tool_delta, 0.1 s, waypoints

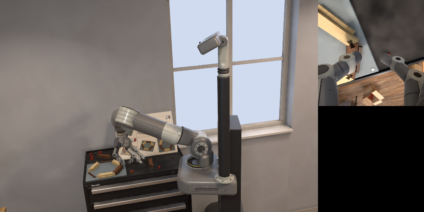R -286 938 1817, 3 100 -1, 97 -3 -23, 35, tips 0 -30 176, 30 117 164, 0 28 178, -30 118 163. Base. Camera 1007, -2 30 95, 100 7 0

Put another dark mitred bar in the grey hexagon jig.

R546560504499500483501t500500500i500508493m500500500r500506495 B500500500
